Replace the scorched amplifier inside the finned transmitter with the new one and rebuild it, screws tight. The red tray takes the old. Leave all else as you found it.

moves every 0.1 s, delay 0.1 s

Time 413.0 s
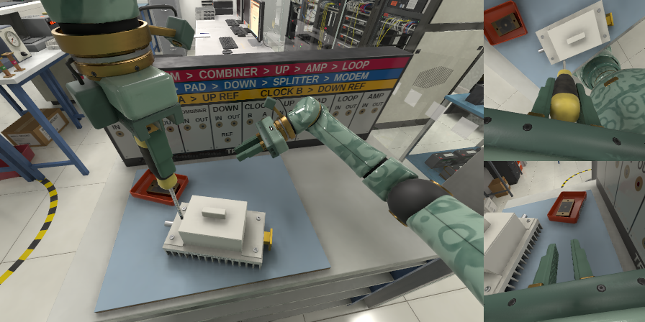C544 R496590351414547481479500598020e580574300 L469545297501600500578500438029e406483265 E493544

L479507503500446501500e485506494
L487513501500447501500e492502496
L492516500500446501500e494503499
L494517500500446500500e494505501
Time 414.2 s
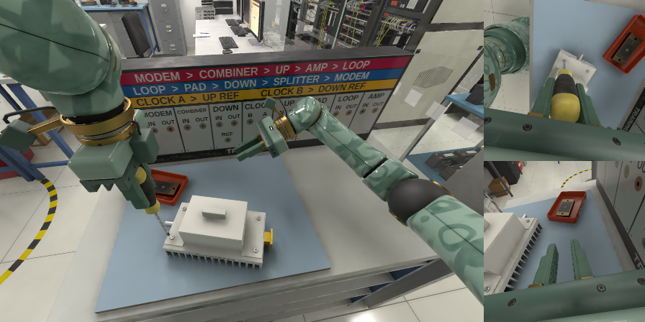C544 R496590351414547481479500598020e581574299 L459565298500600500486500599029e407478259 E493544

hold
hold
L501502499
L503504499
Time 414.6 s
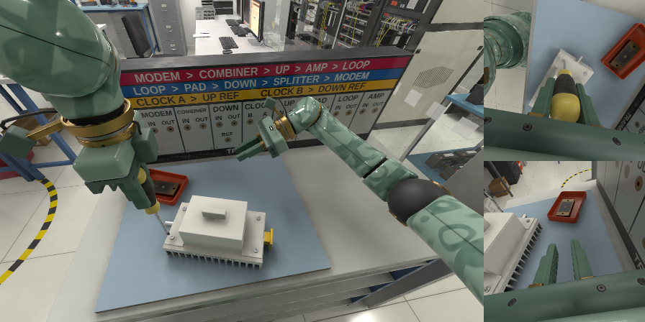C544 R496590351414547481479500598020e581574300 L459565298500600500483500598029e410475257 E493544

L503506500
L501507500
hold
hold
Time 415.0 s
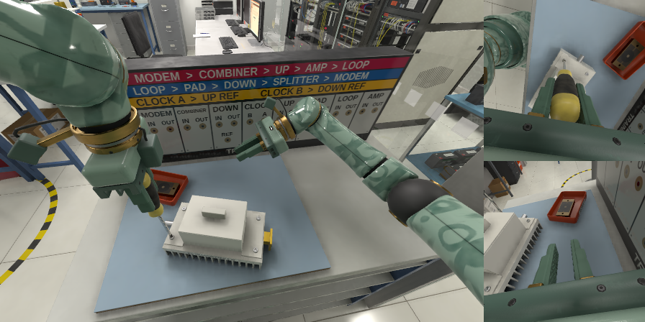C544 R495590351414547481479500598020e580574300 L459568299500600500483500598029e411475259 E493544

hold
hold
L500502499500508501500
L500503499500519500500e485515511
L499503499500535500500
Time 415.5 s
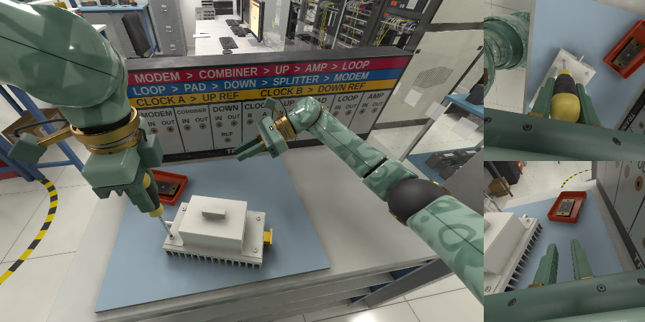C544 R495590351414547481479500598020e580574300 L459568299500600500487500599029e411476260 E493544

L499503500499549499500
L499503500499555499500
L499503499499556500500
L499503499500556500500
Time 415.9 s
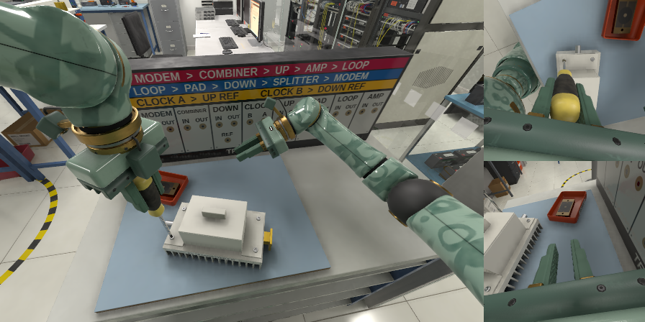C544 R495590351414547481479500598020e580574300 L459568299500600500549500587029e402485265 E493544

L499503499499557500500
L499503499499557500500
L499503499499557500500
L499503499499557500500
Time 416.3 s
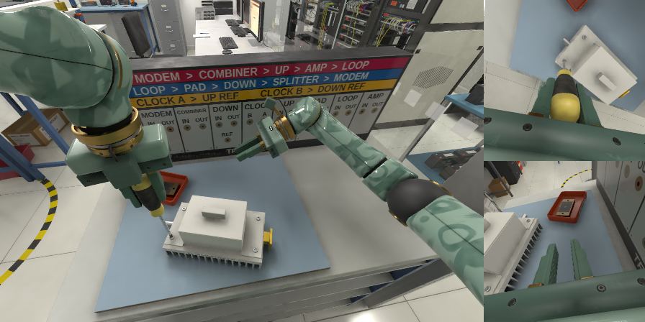C544 R495590351414547481479500598020e580574300 L459568299500600501597500522029e395495269 E493544

L499503499499556500500
L499503499500556500500
L498503499500556500500
L498503499500556501500
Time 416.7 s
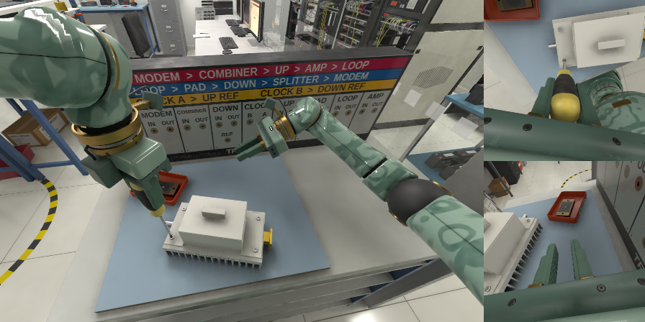C544 R495590351414547481479500598020e580574300 L459568299501600500582500443029e392505273 E493544

L499503499500557501500
L499503499500557501500
L499503499500557501500
L498503499500557500500
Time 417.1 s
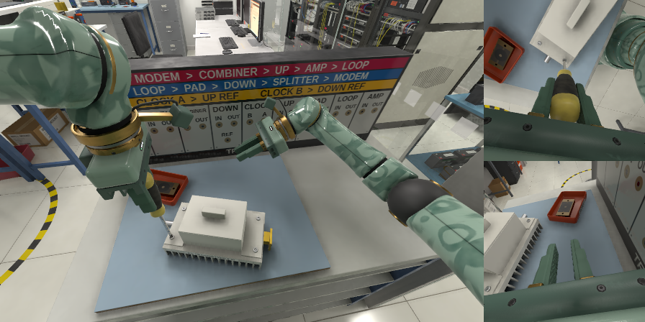C544 R495590351414547481479500598020e580574300 L459568299501600500523500403029e390513276 E493544

L498503500500556500500
L499503500500556501500
L499503500500556501500
L499503499500556500500
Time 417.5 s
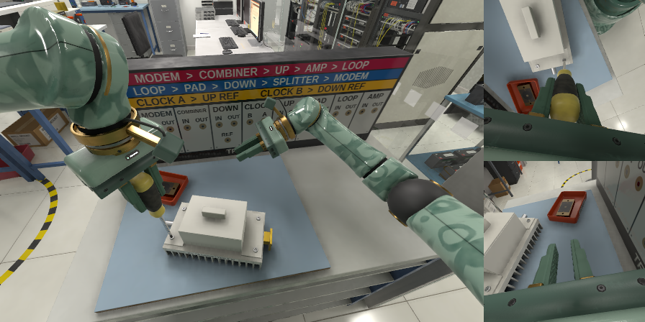C544 R495590351414547481479500598020e580574300 L459568299501600500435501424029e390522279 E493544

L499503499500556500500
L499503499500557500500
L499503500500557500500
L499503500500557500500e503517504
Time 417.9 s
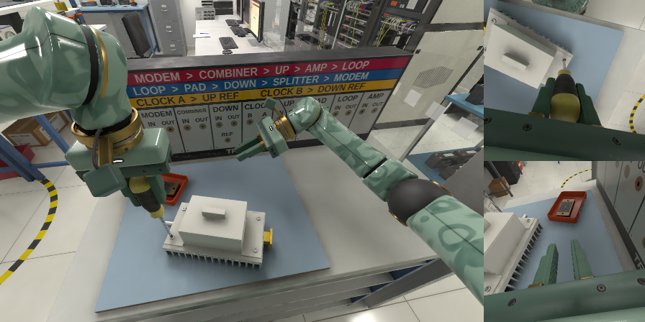C544 R495590351414547481479500598020e580574300 L459568299501600500400501496029e391530281 E493544

L499503500500556500500e502508502
L499503499500556500500e500503500
L499503499500556500500e500502500
L499503499500557500500e500502500
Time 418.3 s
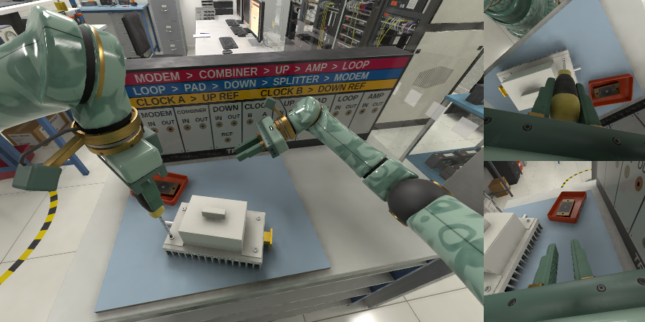C544 R496590351414547481479500598020e580574300 L459568299501600500430500571029e392534282 E493544

L499503500500556500500e501506501
L499503500500557500500
L499503500500557501500
L499503500500557500500
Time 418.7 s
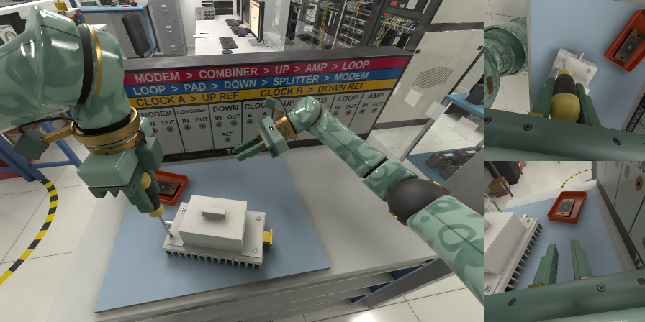C544 R495590351414547481479500598020e580574300 L459568299501600500506500600029e392536283 E493544

L499503499500552500500
L499503499500533500500
hold
hold
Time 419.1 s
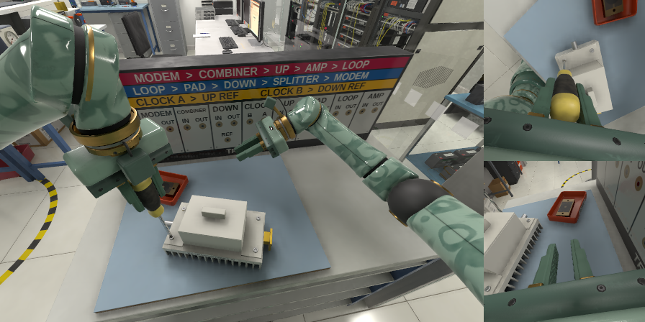C544 R495590351414547481479500598020e580574300 L459568299500600501568499573029e394542284 E493544

hold
L500498499499496501500
L500493499499488501500
L500493499500471500500
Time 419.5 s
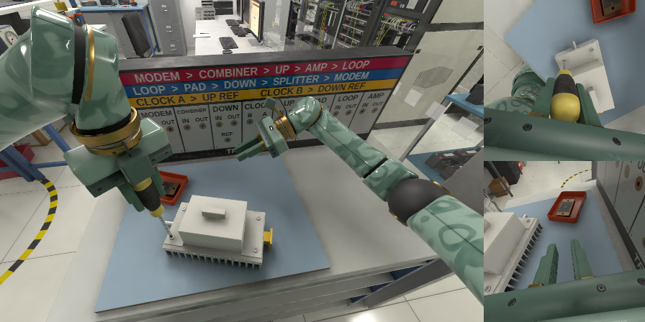C544 R496590351414547481479500598020e580574300 L459568298500600500567500574029e394542284 E493544

L500496499501454500500e494485496
L499499500500446500500e494483495
L499499501500444500500
L500499500500445500500
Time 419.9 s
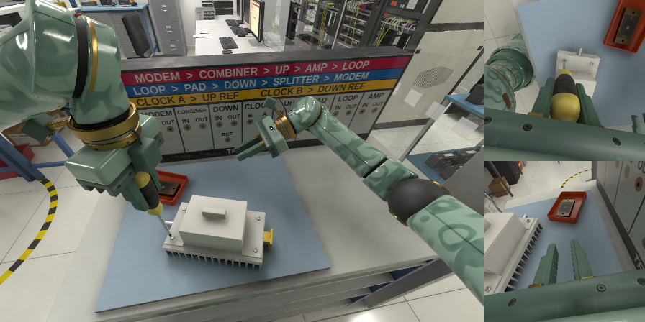C544 R496590351414547481479500598020e580574300 L459566298500600500524500597029e392535283 E493544

L500499499500445501500
L499499500500445501500
L499499500501444500500
L500499500501444500500
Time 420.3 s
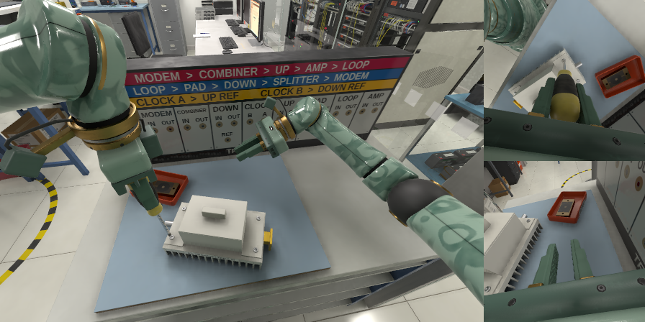C544 R495590351414547481479500598020e580574300 L459566299500600499436500577029e391525280 E493544

L500499499500445500500
L500499499500445501500
L499499500500444501500
L500499500500445500500
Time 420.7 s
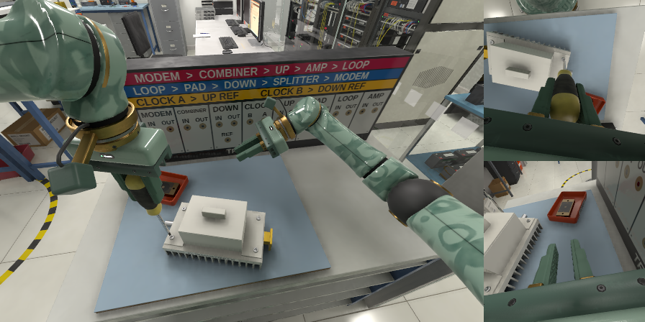C544 R495590351414547481479500598020e580574300 L459566299500600500400500503029e390515277 E493544

L500499500500445500500
L500499500500444501500
L500499500500444501500
L500499499500444500500
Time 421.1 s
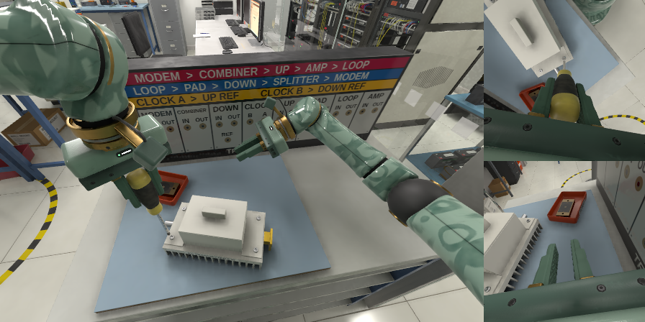C544 R496590351414547481479500598020e580574300 L459566299500600500431500428029e391506274 E493544

L499499499500444500500
L499499500500445501500
L500499500500445501500
L500499500500444500500
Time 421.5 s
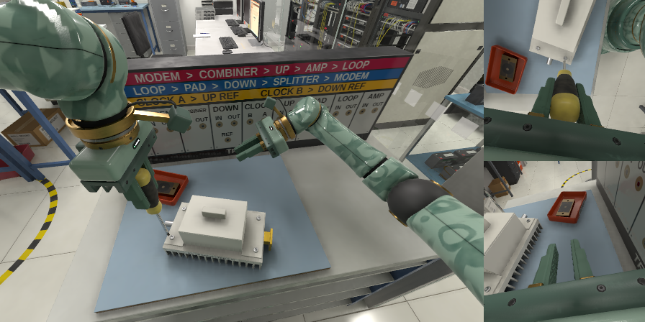C544 R496590351414547481479500598020e581574300 L458566299500600500507500400029e394498270 E493544

L499499499500444500500
L499499499500444501500e510483492
L500499500500444501500e506492497
L500499500500445500500e501499500
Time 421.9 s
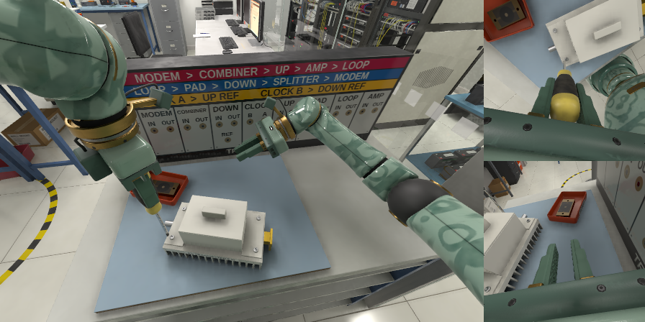C544 R496590351414547481479500598020e581574300 L458566299500600500579500439029e398489266 E493544

L500500500500445500500e499501501
L500500500500445500500e499502501
L500499500500445501500e499502501
L500499500500444501500e499501500
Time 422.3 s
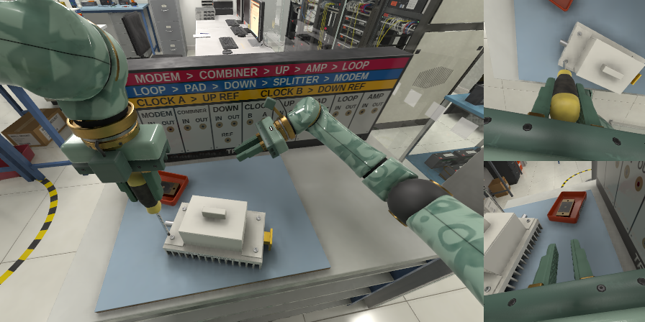C544 R496590351414547481479500598020e580574300 L458567300500600500600500507029e398489266 E493544

L500499499500448500500e501497498
L499499499500468500500
hold
L500500500500498500500
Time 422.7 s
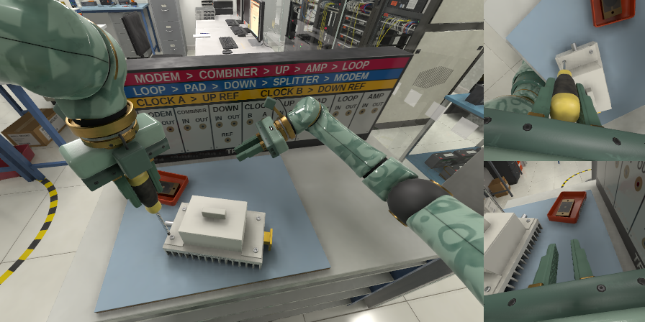C544 R496590351414547481479500598020e580574300 L458567300500600500565500576029e399488266 E493544

hold
hold
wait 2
L501499499
hold
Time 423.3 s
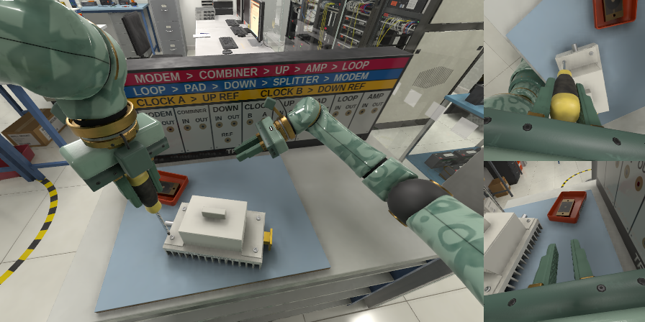C544 R495590351414547481479500598020e580574300 L458567300500600500564500577029e399488266 E493544

hold
hold
L502501497501500501500
L504502496
L503503497
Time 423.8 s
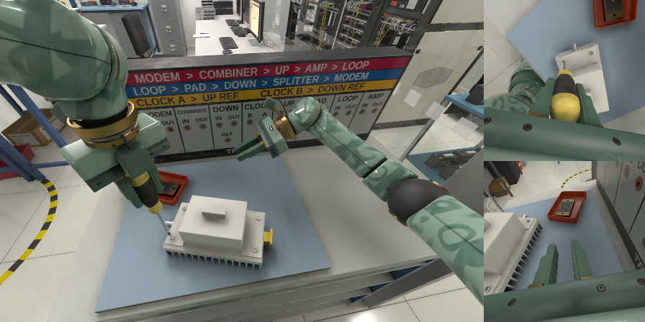C544 R496590351414547481479500598020e580574300 L459567299500600500564500577029e399488266 E493544

L501503499
L500504499500502500500
L500504499500504500500
L500503499500509500500
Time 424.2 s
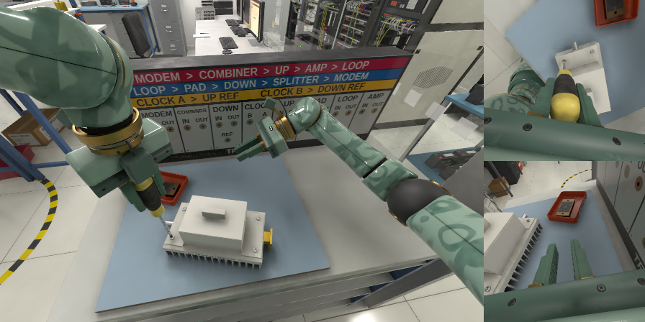C544 R495590351414547481479500598020e580574300 L459568299500600500564500577029e400488267 E493544

L499503500500517500500
L499503500499533500500
L499503500499547500500
L499503499500554500500
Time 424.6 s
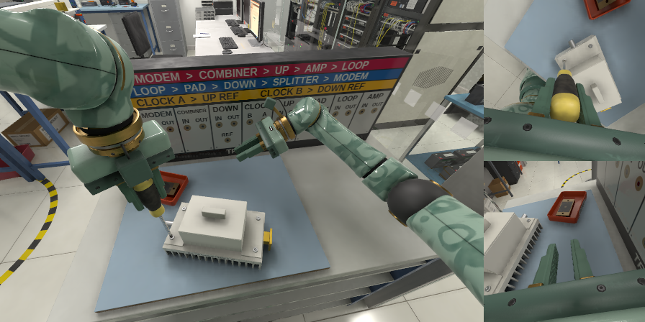C544 R495590351414547481479500598020e580574300 L459568299500600501578500563029e398491268 E493544

L499503499500555500500
L499503499499556500500
L499503500499556500500
L499503499499556501500
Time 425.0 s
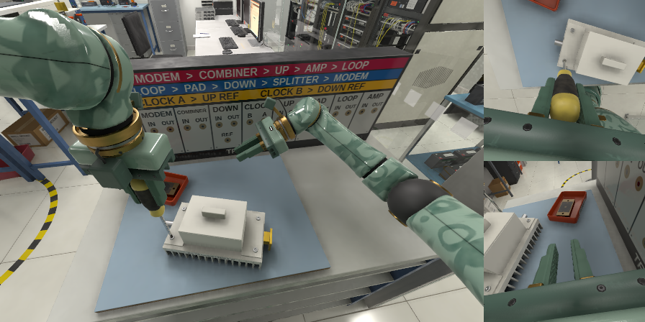C544 R495590351414547481479500598020e580574300 L459568299500600501599500489029e393501272 E493544

L499503499500556501500
L499503499500556501500
L498503499500556501500
L498503500500556501500
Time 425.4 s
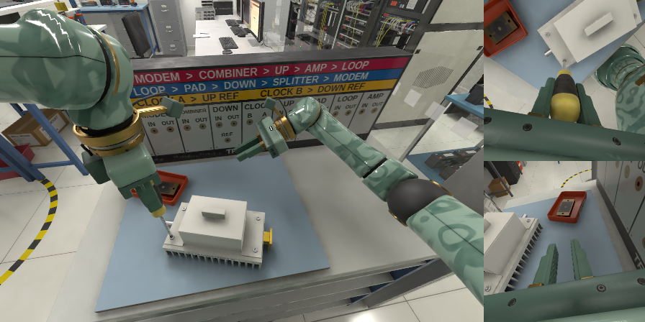C544 R495590351414547481479500598020e580574300 L460568299500600501550500413029e391510275 E493544

L498503500500556501500e498526508
L499503500500556501500
L499503500500556501500
L499503500500556500500
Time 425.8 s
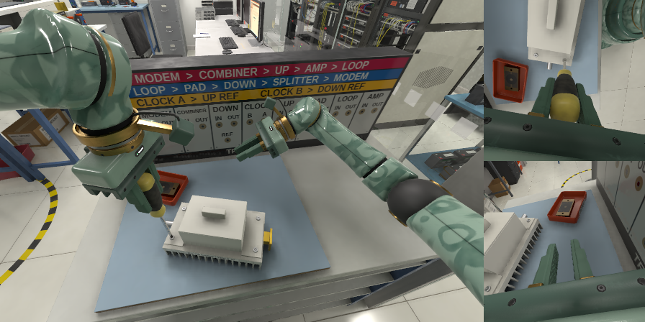C544 R495590351414547481479500598020e580574300 L459569299500600500470500405029e390520278 E493544

L499503500500556500500
L499503500500556500500
L499503499500556500500e503525506
L499503499501556500500
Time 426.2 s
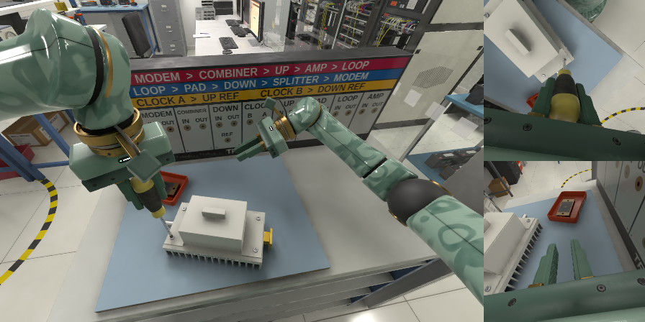C544 R495590351414547481479500598020e580574300 L459569299500600500410500457029e391528281 E493544

L499503500500556500500e504517504
L499503500500556500500e501507501
L499503500500555500500e500503500
L499503500500556501500e501502501
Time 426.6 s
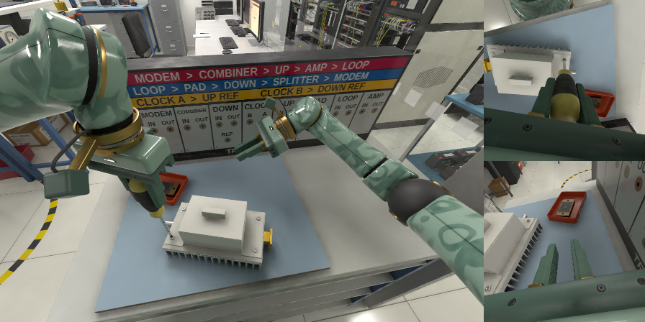C544 R496590351414547481479500598020e580574300 L459568299500600500407500538029e392534282 E493544

L499503500500557501500e499501500
L499503500500556501500e499500500
L499503500501556500500e500501500
L499503500500556501500
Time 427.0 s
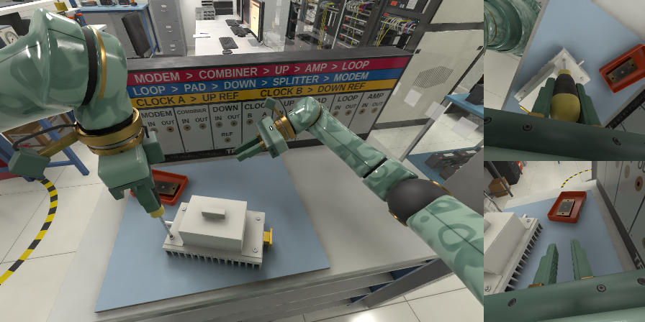C544 R495590351414547481479500598020e580574300 L459569299500600500456500590029e392534282 E493544

L499503500500556501500
L499503500500556500500
L499503500500552500500
L499503500501532500500
